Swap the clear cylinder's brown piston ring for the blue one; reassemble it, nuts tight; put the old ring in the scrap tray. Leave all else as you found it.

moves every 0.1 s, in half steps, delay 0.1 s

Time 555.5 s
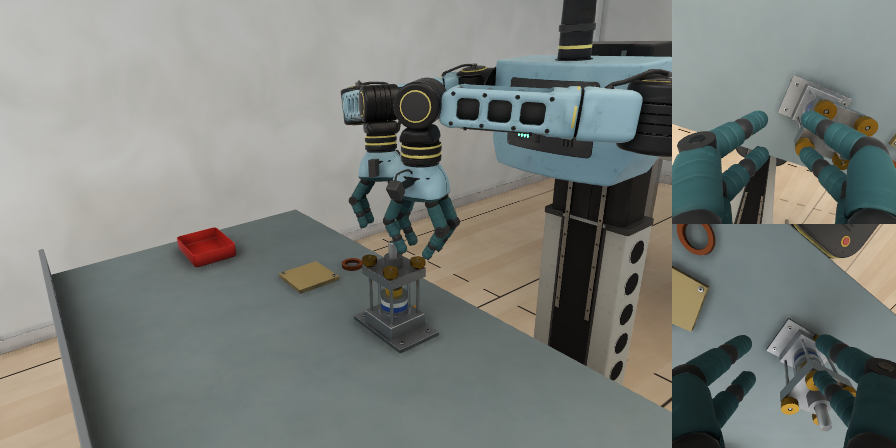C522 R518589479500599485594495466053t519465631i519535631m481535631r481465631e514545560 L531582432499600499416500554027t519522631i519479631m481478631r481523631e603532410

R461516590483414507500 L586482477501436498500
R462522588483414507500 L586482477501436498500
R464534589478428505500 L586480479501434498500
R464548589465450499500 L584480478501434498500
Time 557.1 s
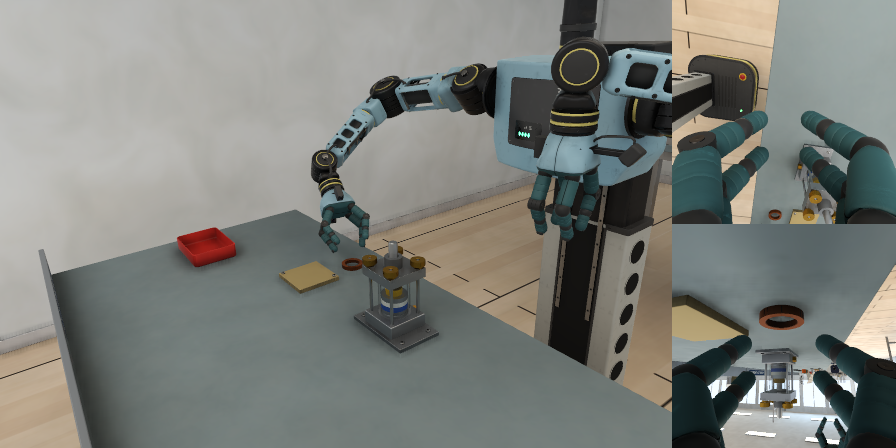C522 R501617520524562425595500531053t519465631i519535631m481535631r481465631e536549610 L579571419500600500426500432027t519522631i519479631m481478631r481523631e649531393

hold
hold
R506508483
R508520469
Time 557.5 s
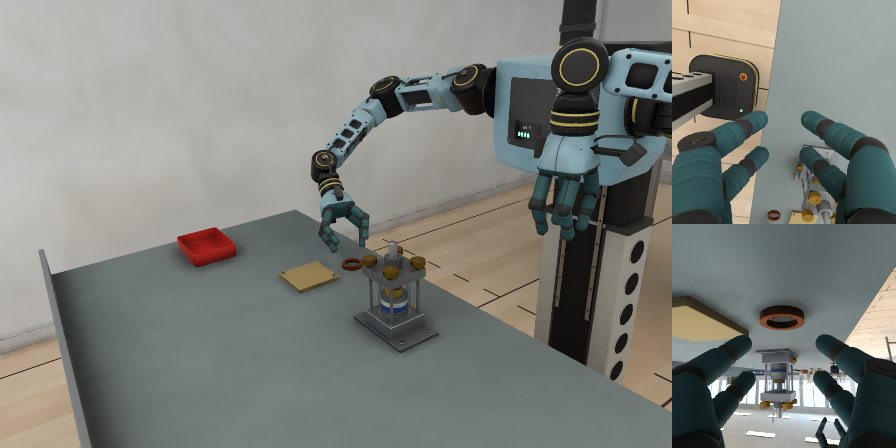C522 R501617520524562425595500531053t519465631i519535631m481535631r481465631e536549610 L579571419500600500427500432027t519522631i519479631m481478631r481523631e649531393

R509530462
R508532464
R507534477500500500500
R506530487t500506500i500494500m500494500r500506500
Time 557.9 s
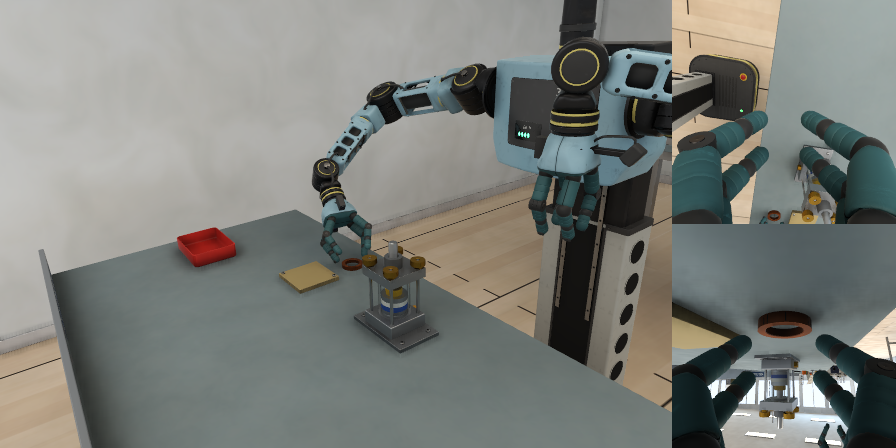C522 R502622514525562425595500531053t519465631i519535631m481535631r481465631e534552607 L579571419500600500427500432027t519522631i519479631m481478631r481523631e649531393

R504522495t500501500i500498500m500498500r500502500
Rt500505499i500492499m500492499r500508499
Rt500505500i500495500m500495500r500505500
Ri500495500m500495500r500505500
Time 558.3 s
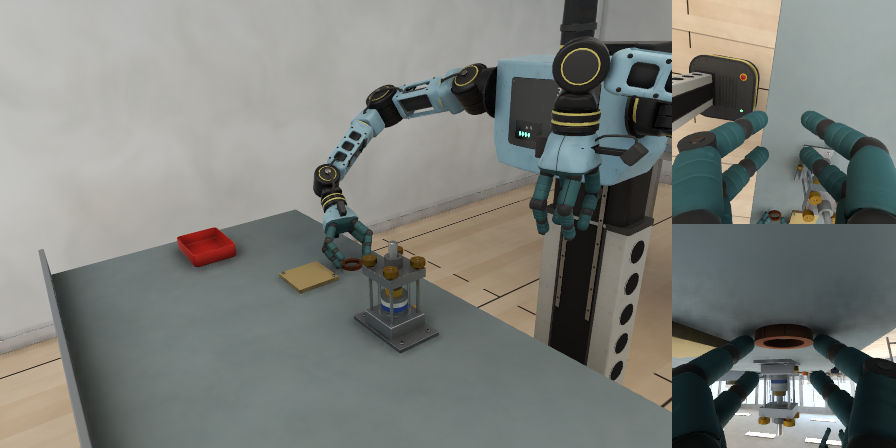C522 R503625513525561425595500531048t518468631i519532631m481531631r481470631e533554605 L579571419500600500427500432027t519522631i519479631m481478631r481523631e649531393

Rt500499500i500500501m500495500r500504500
Rm500495500r500505500
Rt500503499i500494499m500495499r500504499
Rt500508499i500489498m500492498r500508498
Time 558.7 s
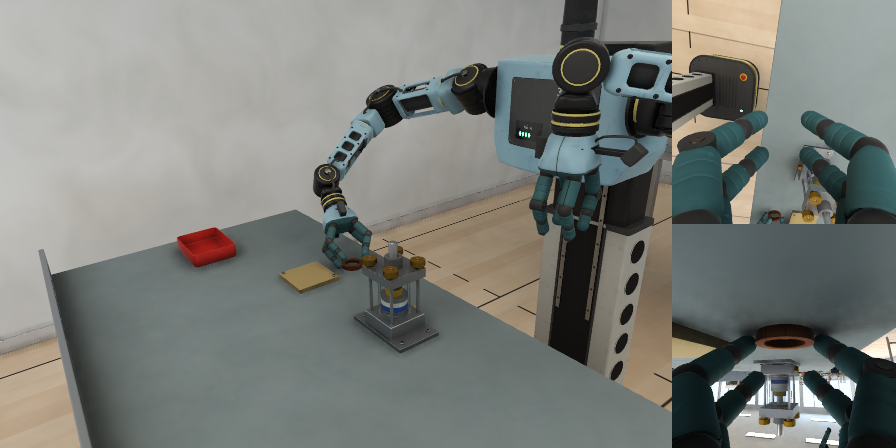C522 R503625513525561425595499531047t518469631i519532631m481525631r481475631e533554605 L579571419500600500427500432027t519522631i519479631m481478631r481523631e649531393

Ri500488498m500492498r500508498
R502506501t501508499i500487498m500492498r500508498
Rt501508499i500486498
R502504501m500496499r500504499
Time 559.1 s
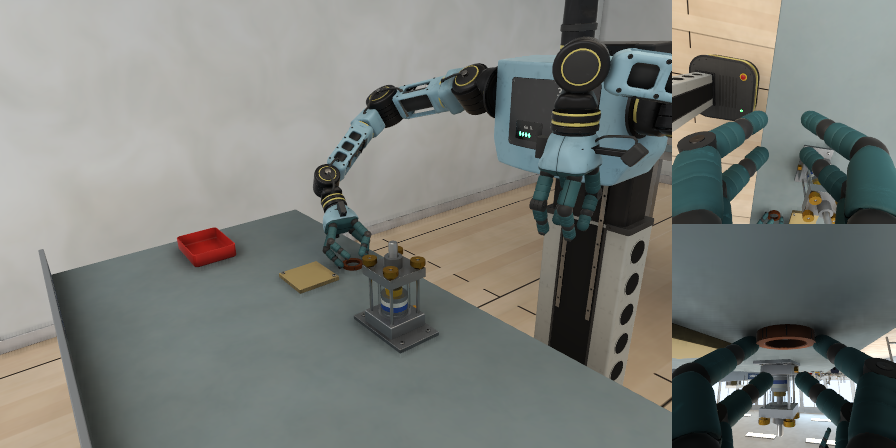C522 R503625513525561425595499531044t518472631i519532631m481517629r481483629e533555605 L579571419500600500427500432027t519522631i519479631m481478631r481523631e649531393

R502502501
hold
R502500501
R502498501
hold
R502496501
R502490501
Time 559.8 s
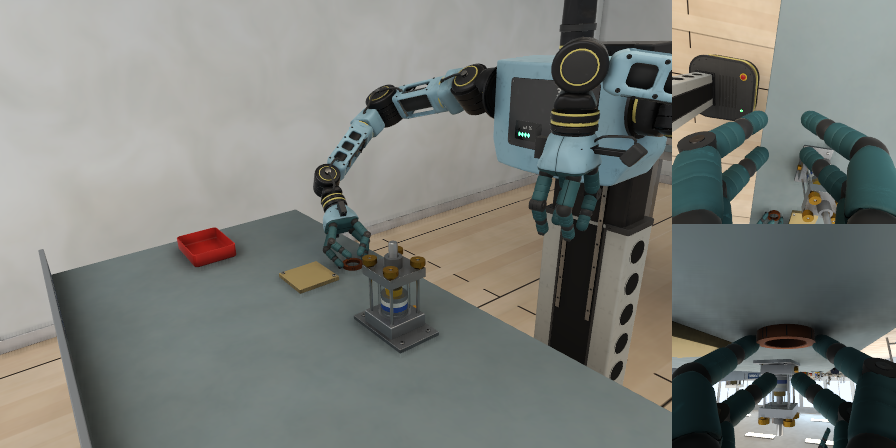C522 R503625513525562425595500531044t519472631i519532631m481514628r481486628e533554605 L579571419500600500427500432027t519522631i519479631m481478631r481523631e649531393

R502480501t500506499i500490499m500503501r500497501
R502466501500506500500t500504500i500493500m500506502r500494502
R501452503503514499500i500492499
R495430506504526497500m500504501
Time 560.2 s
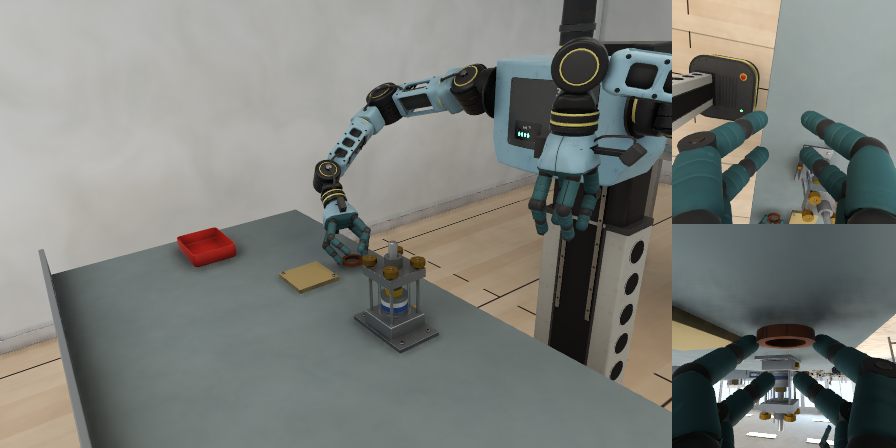C522 R503621513523562425596500529045t519471631i519532631m481517630r481483629e533553606 L579571419500600500427500432027t519522631i519479631m481478631r481523631e649531393

R481414513505538498500t500505499
R450426529507546499500
R421450544507550499500
R397476557508550497500
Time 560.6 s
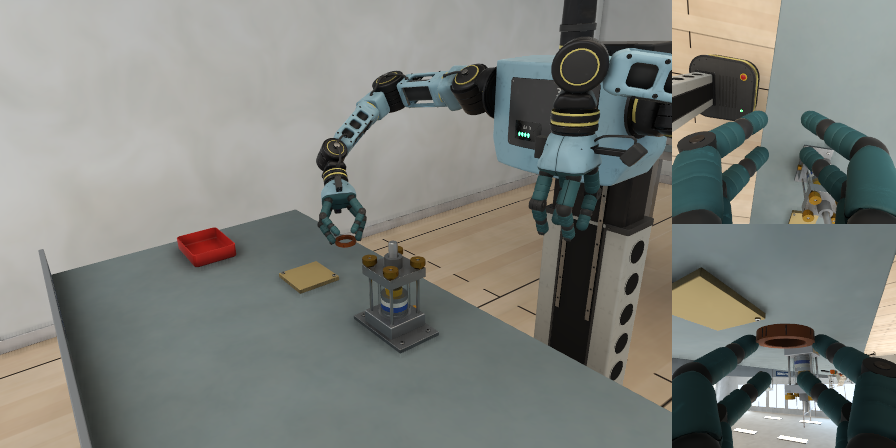C522 R497610516508565424600498508044t519471631i519532631m481520630r481480630e538546612 L579571419500600500427500432027t519522631i519479631m481478631r481523631e649531393

R387490561508552497500
R383496564508552497500
R383498564507552499500t500506498i501490498m500498499r500502499
R383498564507552499500t500507498i501489498m500497499r500503499
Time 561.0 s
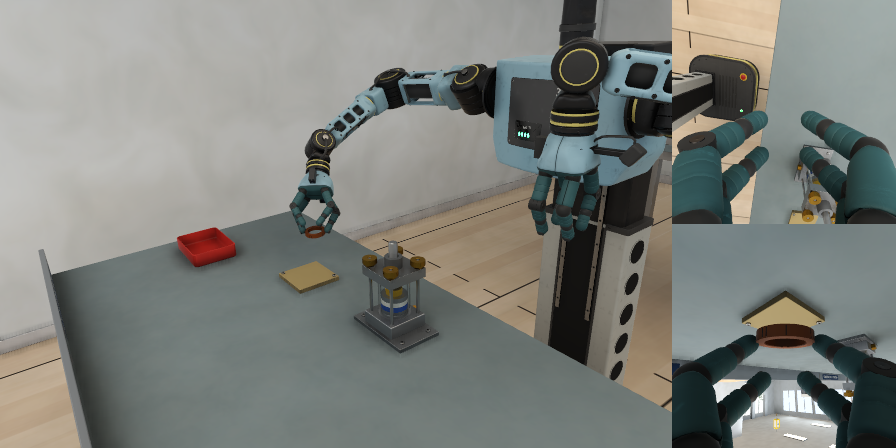C522 R478608526487568428598497479044t519471631i519532631m481520630r481480630e539543613 L579571419500600500427500432027t519522631i519479631m481478631r481523631e649531393

R383500564509554500500i501488498m500496499r500504499
R383500564509554500500t500508499i501487498m500496499r500504499
R384500562509554500500t500509499i501486497m500496499r500504499
R387498561509552500500i501486497e471514473
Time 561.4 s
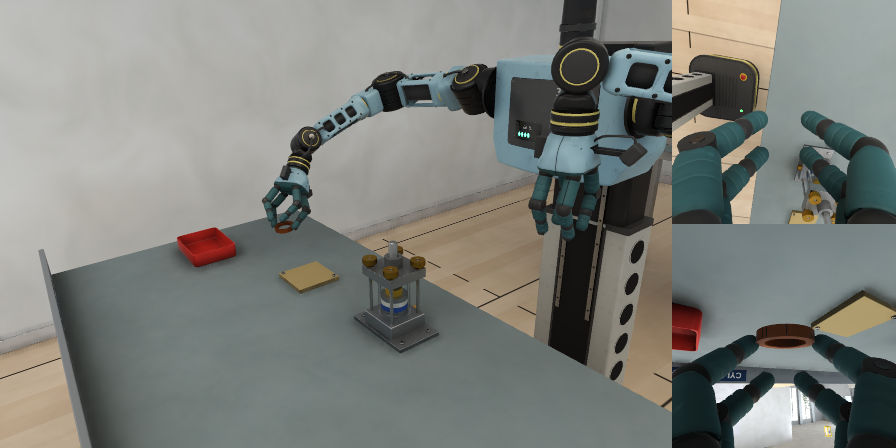C522 R458608536468571438587497452044t519472631i519531631m481516629r481484629e537545611 L579571419500600500427500432027t519522631i519479631m481478631r481523631e649531393

R395498556507548499500i501486497
R414498545507540499500i501486497
R437500534507530499500i501486497
R464500520504518500500i502486497
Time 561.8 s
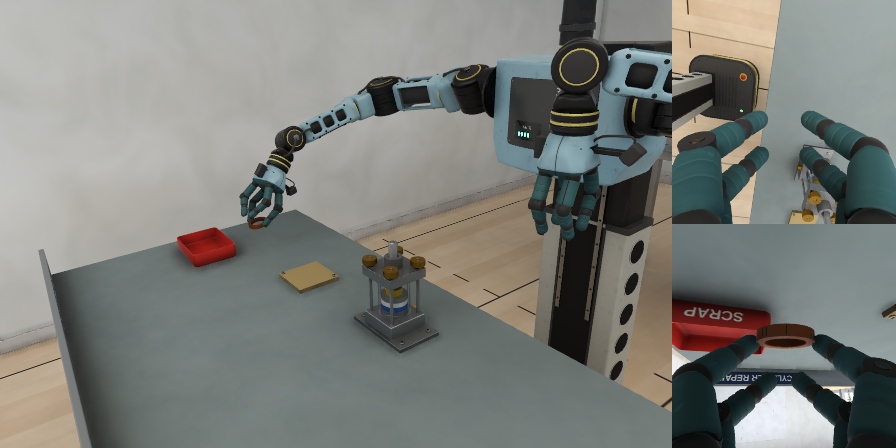C522 R441608545454574450572498431044t519472631i519531631m481514629r481486629e533548607 L579571419500600500427500432027t519522631i519479631m481478631r481523631e649531393

Ri502486497
R496498503502504501500t500507498i502488498m500502500r500498500
Rt500505499i502492499m500505501r500495501
Ri502493499m500506501r500494501
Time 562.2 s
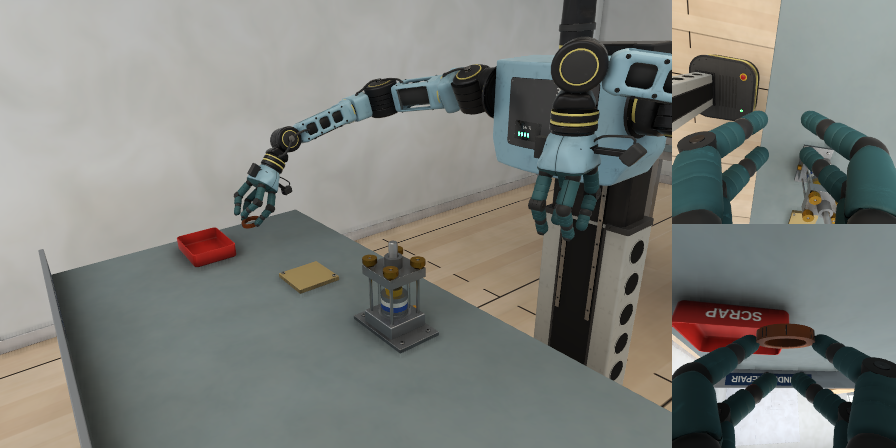C522 R437608547452574454568499427044t519472631i519531631m481515629r481485629e531548605 L579571419500600500427500432027t519522631i519479631m481478631r481523631e649531393

Ri502492499
Rt500505499i502492499 B503497500
Ri502491499 B512488500
Ri502491499 B523477500
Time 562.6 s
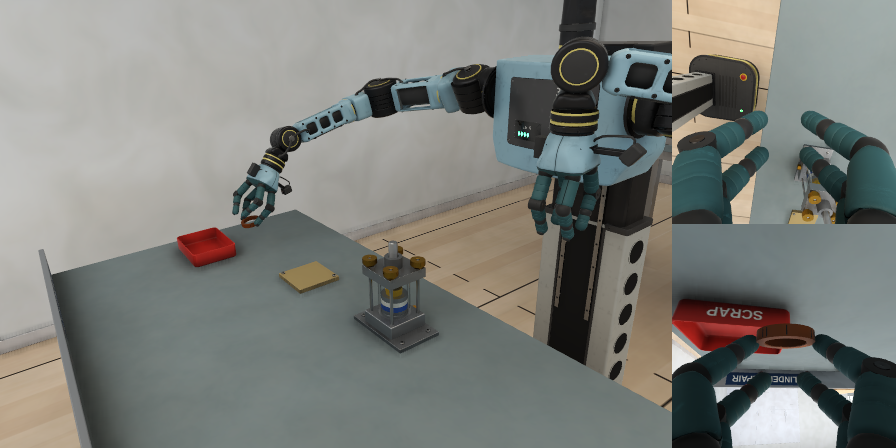C522 R437607547451574454568500427044t519471631i519532631m481520629r481480629e530548605 L578571419500600500427500432027t519522631i519479631m481478631r481523631e649531393

R492508503i502491498 B530470500
Ri502491498 B531470499
Ri502491498 B524476499
Ri502492499 B512487500
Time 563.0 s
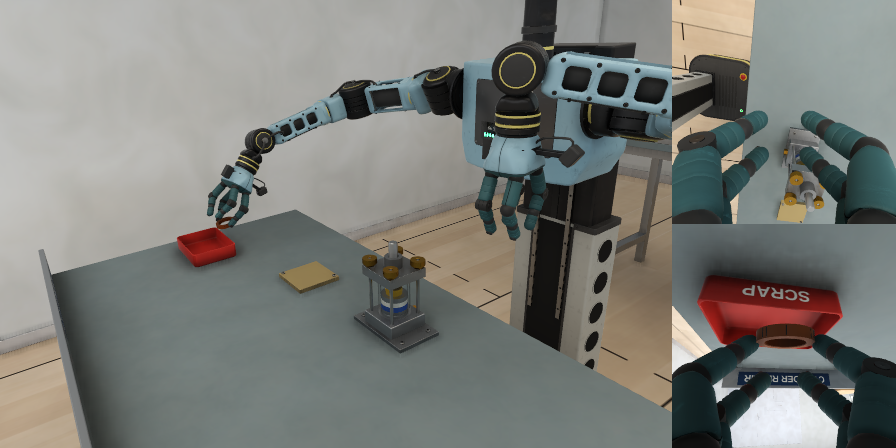C522 R417609551452575454568499427044t519471631i519532631m481520629r481480629e514549608 L559571423501600500426500432027t519522631i519479631m481478631r481523631e632531397

Ri502492499
Ri502492499
Ri502492499
Ri502492499
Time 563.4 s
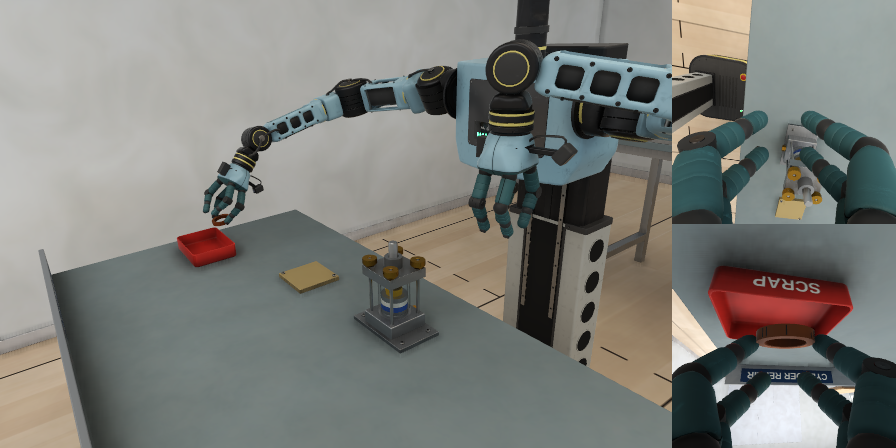C522 R418606551451574454568500427044t519471631i519532631m481520629r481480629e511548610 L560571424500600500426499432027t519522631i519479631m481478631r481523631e630531398

Ri502492499
Ri502492499
Ri502491499
Ri502491499
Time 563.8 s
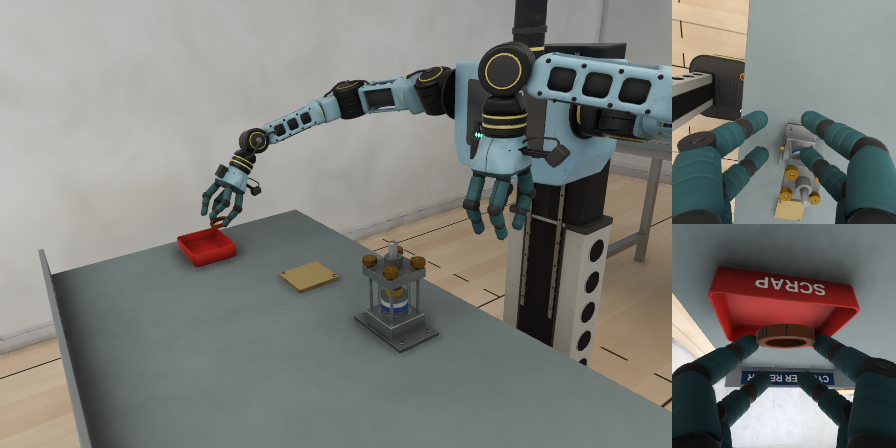C522 R416608551452575454568499427044t519471631i519532631m481520629r481480629e510548609 L557571424501600500426500432027t519522631i519479631m481478631r481523631e628531398

Ri503491499
Ri503492499
Ri503492498
Ri503492498
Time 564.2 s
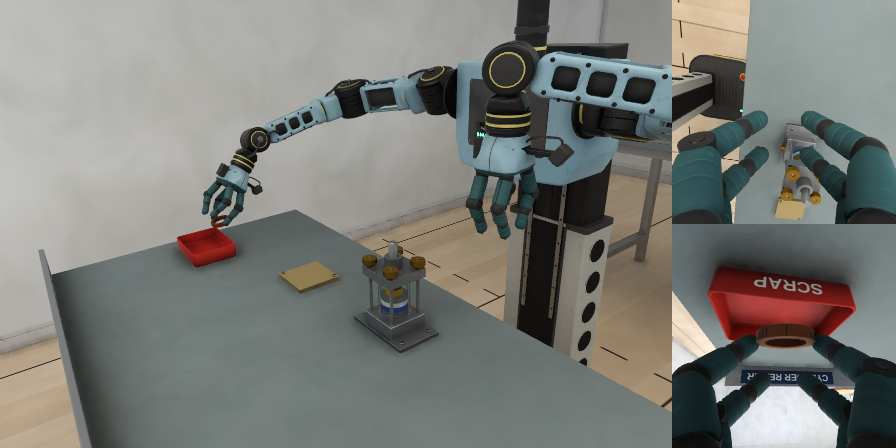C522 R416608551451575454568500427044t519471631i519532631m481520629r481480629e510548609 L558571424500600500426500432027t519522631i519479631m481478631r481523631e628531398

Ri503492499
R499498497i503492499
R488500488i502492499
R474506476i503491499
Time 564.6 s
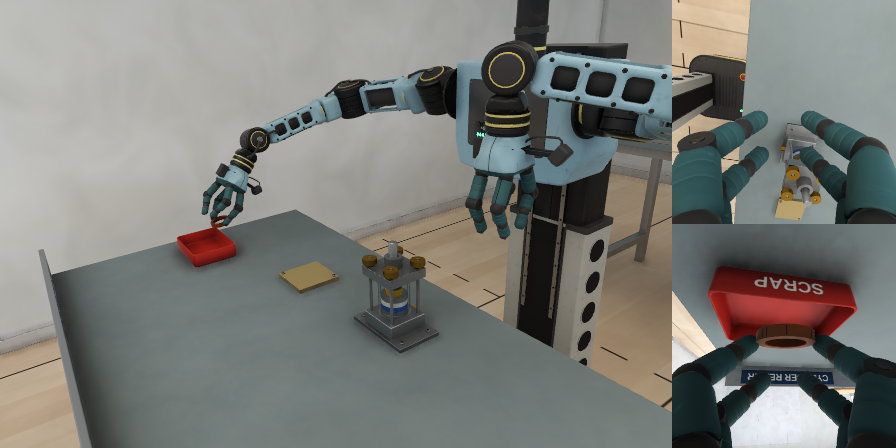C522 R416608551451575454568500427044t519471631i519532631m481520629r481480629e510548609 L558571424500600500426500432027t519522631i519479631m481478631r481523631e628531398

R457516464i503491499
R451530459i503491499
R463548467i503490498m500499500r500501500
R478558481t500506499i503489498m500498500r500502500
